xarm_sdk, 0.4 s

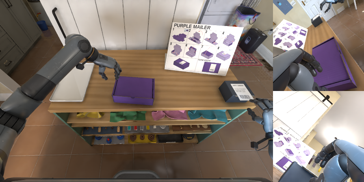R 442 -580 925, 91 -1 -42, 42 0 91, 35, tips 17 21 123, 26 73 125, 6 73 124, -15 73 121. L 576 132 995, 0 0 -100, -21 98 0, 36, tips 17 -20 123, 26 -73 125, 6 -73 124, -15 -74 121. Base. Head 0 53. Camera 125 0 1466, 61 0 -80, 0 -100 0
right.set_servo_cartesian([442.1, -580.1, 924.9, 115.1, 0.4, 89.4])
right.set_gripper_position(314)
right.move_thumb(16.7, 21.0, 123.3)
right.move_index(25.9, 73.0, 124.9)
right.move_middle(5.6, 72.8, 124.4)
right.move_ring(-14.9, 73.3, 121.2)
left.set_servo_cartesian([575.6, 132.1, 994.5, 179.8, 0.3, -168.0])
left.set_gripper_position(319)
left.move_thumb(16.9, -20.3, 123.3)
left.move_index(25.9, -72.9, 124.6)
left.move_middle(5.6, -72.7, 124.1)
left.move_ring(-15.0, -73.5, 120.7)
base.move(0.0, 0.0, 0.0)
head.move(0.0, 52.7)

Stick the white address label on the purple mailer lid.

right.set_servo_cartesian([475.9, -580.1, 919.4, 115.1, 0.4, 89.4])
right.set_gripper_position(315)
right.move_thumb(16.8, 21.0, 123.3)
right.move_index(25.6, 73.1, 124.9)
right.move_ring(-14.7, 73.3, 121.2)
left.set_servo_cartesian([575.6, 132.3, 994.4, 179.8, 0.2, -168.0])
left.set_gripper_position(322)
left.move_thumb(16.9, -19.9, 123.4)
left.move_index(25.9, -72.4, 124.3)
left.move_middle(5.6, -73.0, 124.4)
left.move_ring(-15.4, -73.3, 120.7)
base.move(-0.1, 0.0, 0.0)
